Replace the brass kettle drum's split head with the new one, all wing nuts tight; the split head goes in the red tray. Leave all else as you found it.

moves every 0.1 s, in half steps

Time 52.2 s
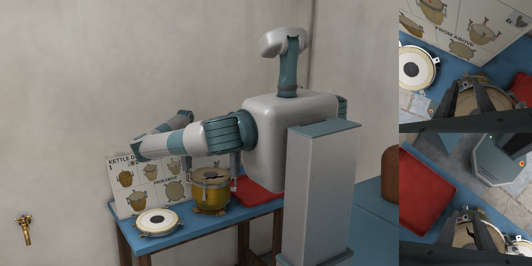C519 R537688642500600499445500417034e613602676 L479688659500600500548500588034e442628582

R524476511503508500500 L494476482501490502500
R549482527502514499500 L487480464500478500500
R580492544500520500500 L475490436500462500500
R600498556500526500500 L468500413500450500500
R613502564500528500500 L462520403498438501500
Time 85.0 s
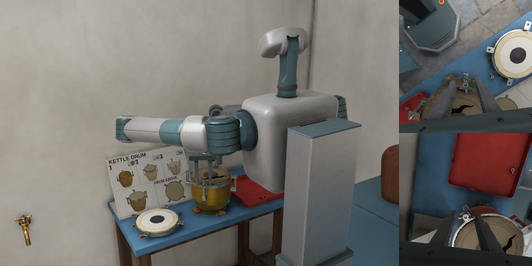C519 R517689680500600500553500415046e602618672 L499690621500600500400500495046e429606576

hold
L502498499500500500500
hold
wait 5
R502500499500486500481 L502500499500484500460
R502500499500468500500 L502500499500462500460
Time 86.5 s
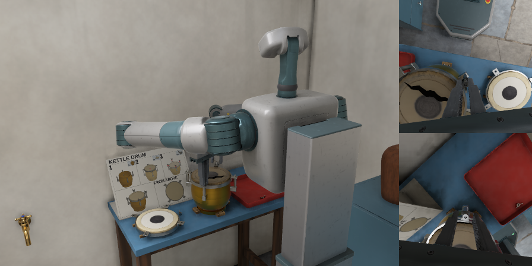C519 R517690679500600499597500475034e601616672 L499690621500600500439500421014e429611574

R502498499501378502500 L500498497500360500500
R502498499501378502500 L500498497500360500500
R502498499501378502500 L500498497500360500500
R502498499500378500500 L500498497500362500500e503526495
R502498499500378500500 L500498497500362500500
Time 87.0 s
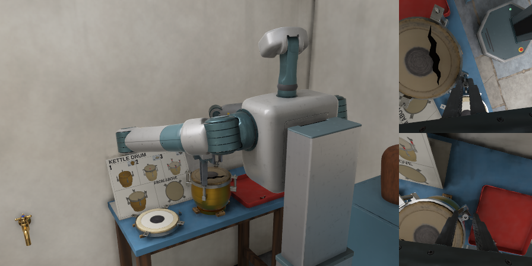C519 R517690680500600500579500562034e601613673 L499690621500600500537500407014e430617573

R502498499500378500500 L500498497500362500500
R502498499500378500500 L500498497500360500500
R502498499500380500500 L500498497500360500500
R502498499500380500500 L502498499500360500500e506528495
R502498499500378500500 L502498499500362500500
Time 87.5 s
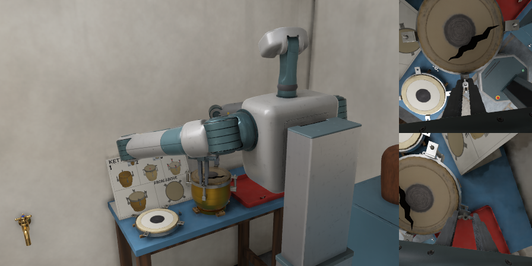C519 R517690680500600500500500600034e601611673 L499690621500600500599500485014e431623571

R502498499500378500500 L502498499500362500500
R502498499500378500500 L502498499500360500500
R502498499500378500500 L502498499500360500500
R502498499500378500500 L502498499500360500500
R502498499500378500500 L502498499500362500500
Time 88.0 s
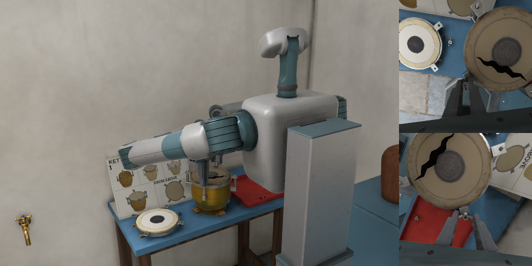C519 R517689680500600500421500562034e601609674 L499690621500600500563500578014e432631569

R502498499500378500500 L502498499500362500500e512534493
R502498499500386500500 L502498499500368500500
R502498499500420500500 L502498499500406500500
R502498499500458500500
L502498499500484500500
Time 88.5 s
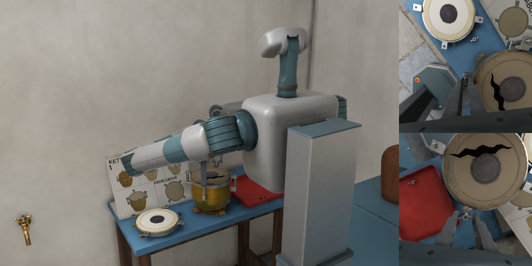C519 R517689679500600500400500504034e601607674 L499690621500600500497500600014e435637568

hold
hold
hold
R502498499500510500512 L502498499500526500532
R502498499500524500500 L502498499500554500500
R502498499500548500500 L502498499500590500500
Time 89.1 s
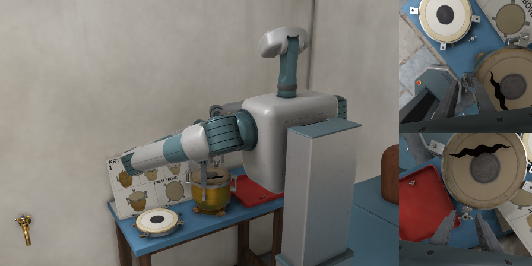C519 R517689680499600500400499509046e601608674 L499690621500600500509500600046e434636568

R500498497500570500500e492500499 L500498497500616500500
R500498497500584500500 L500498497500632500500
R500498497500590500500 L500498497500638500500
R503498498500590500500 L502498496500640500500e487456510
R503498498500590500500 L502498499500640500500
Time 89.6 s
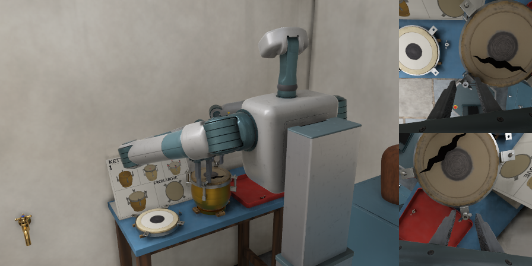C519 R517690680500600500422500562046e601608674 L499690621500600500585500552046e432629570

R502498499500590500500 L502498499500640500500
R500498497500592500500 L502498499499640498500
R500500497500592500500 L500496497499640498500
R500500497500592500500 L500498497499640498500
R502498499500590500500 L502498499500640500500
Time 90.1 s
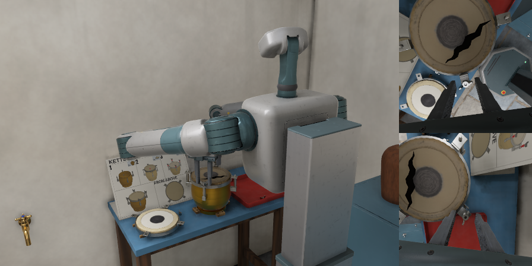C519 R517690679500600500479500598046e601610674 L499690621500600499588500452046e430621572

R502498499500590500500 L502498499500640500500
R502498499500590500500 L502496499500640500500
R502498499500590500500 L500498497499640498500
R500498497500590500500 L500498497499640498500e496464508
R500498497502590499500 L500498497500640500500
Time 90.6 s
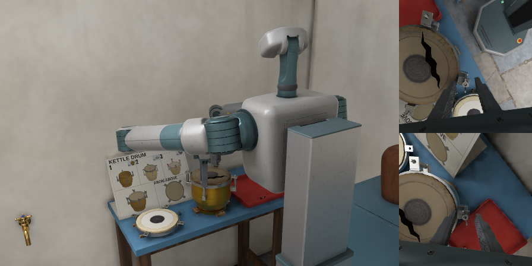C519 R517690680500600500545500589046e601612673 L499690621500600499502499400046e430615574

R503498498502592499500 L502498499500640500500
R503498498502592499500 L503498498500640500500
R502498499501592502500 L502498499500640500500
R502498499501590502500 L502498499500640500500
R502498499500590500500 L502498499500640500500
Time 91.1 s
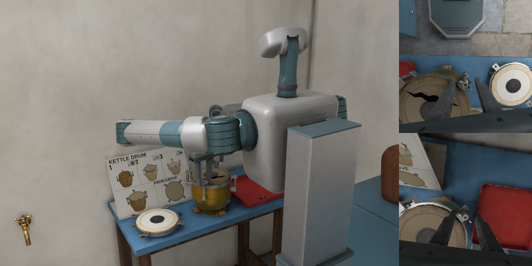C519 R517690680500600500591500541046e602614673 L499690621500600500415500448046e429609575

R502500499500586500500e493506498 L500498497498632501500
R500500497500560500500 L502498499500592500500
R500498497500532500500 L500498500500548500500
L500498497500516500500
L500498497
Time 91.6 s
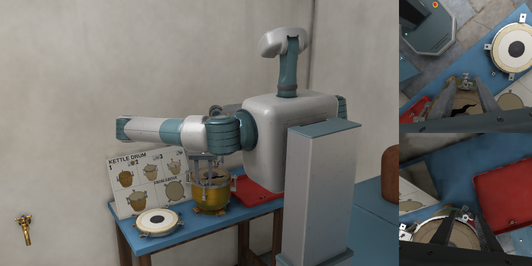C519 R517690680500600500600500502046e601614673 L499690621500600500400500507046e429606576

hold
hold
R502498499500486500460 L502498499500484500460
R502498499500468500460 L502498499500464500460
R502498499500440500460 L502498499500428500490
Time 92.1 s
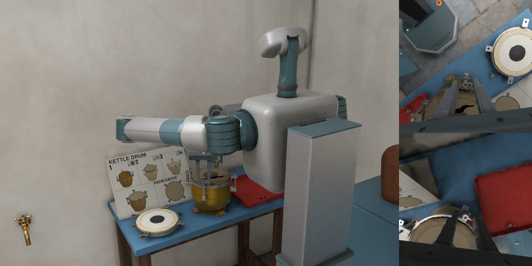C519 R517690680500600500599500513034e601614673 L499690621500600500400500495035e429606576

R502498499500414500490 L502498499500398500490e502514499
R502498499500396500490 L502498499500378500490
R502498499501388502490 L502498499500370500500
R502498499501388502500 L502498499500368500500
R502498499500388500500 L502498499500366500500
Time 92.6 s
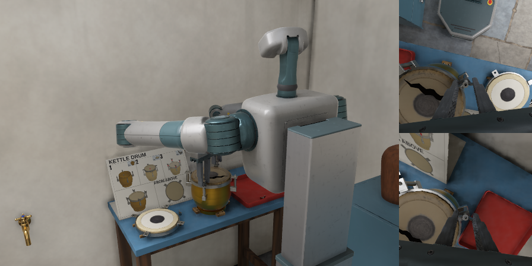C519 R517690680500600500562500578034e601612673 L499690621500600500443500418035e430610575

R502498499500388500500 L502498499500366500500
R502498499500388500500 L500498497500366500500
R502498499500388500500 L500498497501368502500e499522493
R502498499500388500500 L500498497501368502500
R502498499500386500500 L500498497500368500500
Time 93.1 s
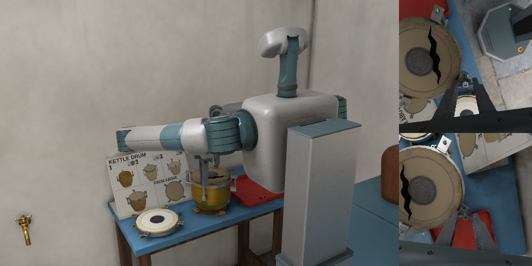C519 R517690679500600500484500599034e601610674 L499690621500600499537500407035e430616573

R502498499500386500500 L500498497500368500500
R502498499500386500500 L502498499500366500500
R502498499500388500500 L502498499501366502500
R502498499500388500500 L502498499501366502500
R502498499500388500500 L503498498500368500500e505526493
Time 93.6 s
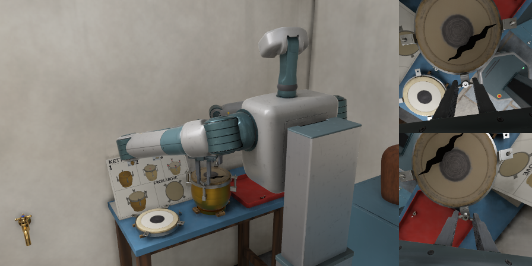C519 R517690679500600500415500553034e601608674 L499690621500600500598499481035e431623571

R502498499500388500500 L503498498500368500500
R502498499500388500500 L503498498500368500500
R502498499500388500500 L503498498500368500500
R502500499500386500500 L503498498500368500500
R502500499500386500500 L503498498500368500500
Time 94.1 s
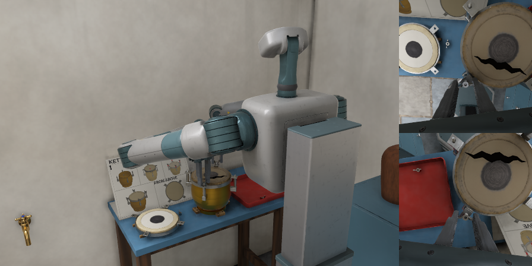C519 R517690679500600499404500472034e601607674 L499690621501600500570499571035e432630569

R502500499500386500500 L503498498500366500500
R502500499500388500500 L502498499500366500500e512532496
R502498499500394500500e494492499 L502496499500374500500
R502496499501426502500 L502494499500412500500
R502492499501460502500 L502490499500454500500
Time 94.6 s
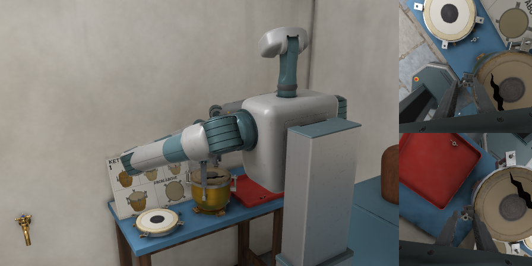C519 R517690679500600500447500416034e600605674 L499690621500600500492500600035e434636568

hold
hold
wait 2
L502496496
L502498496
hold
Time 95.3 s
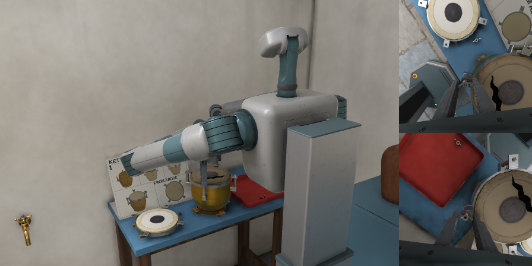C519 R517689680500600500449500414034e601605674 L499690621500600501489499599035e434637568

L502498499
hold
R500498497
hold
hold
L502498499500522500512
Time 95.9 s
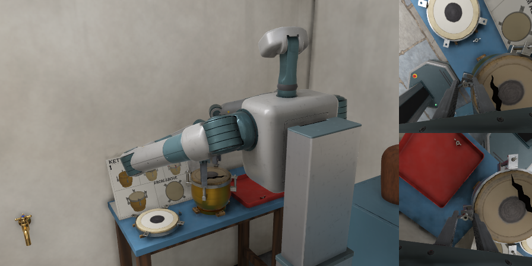C519 R517689679500600500449500414034e601605674 L499690621500600501489500599035e434637568

L502498499500546500500
L500498497498584501500
L500498497500612500500
L500498497500630500500
L500498497500638500500
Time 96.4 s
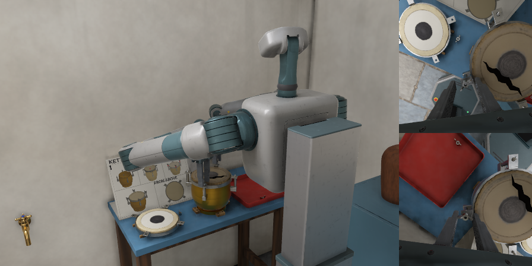C519 R517689679500600500449500414034e601605674 L499690621500600500557500582047e433632569

L500498497500640500500
L502498499500640500500
L502498499500640500500e491462512
L502496499500640500500
L502496499500640500500
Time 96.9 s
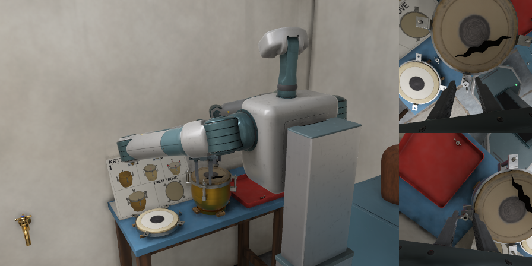C519 R517689679500600500449500414034e601605674 L499690621500600500600500492047e431624571

L500496497499640498500
L502498499499640498500
L500498497500640500500
L502498499500640500500e497466510
L500498497500632500500
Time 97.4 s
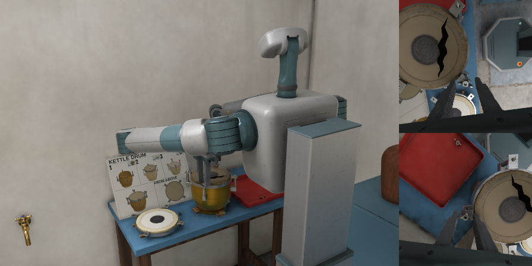C519 R517689679500600500449500414034e601605674 L499690621500600500543500410047e430618573

L502498499500594500500
hold
hold
hold
hold
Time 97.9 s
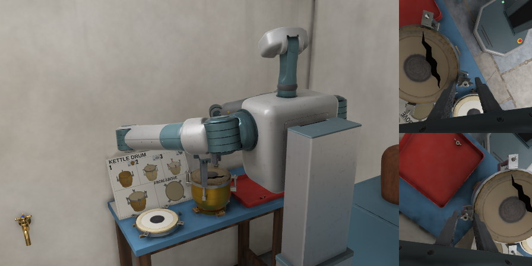C519 R517689679500600500449500414034e601605674 L499690621500600500513500401047e430615574

L502498499500482500460
L502498499500462500460
L502498499500424500465
L502498499500392500500
L502498499500370500500
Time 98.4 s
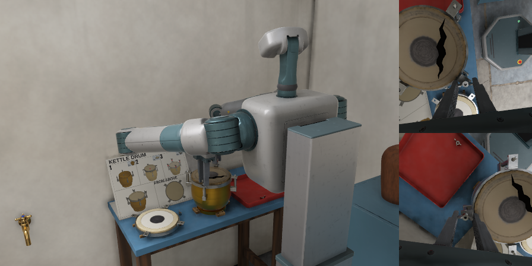C519 R517689679500600500449500414034e601605674 L499690621500600499557500418035e430617573

L502498499500362500500e502526493
L502498499500360500500
L502498499500360500500
L502498499501360502500
L502498499501360502500
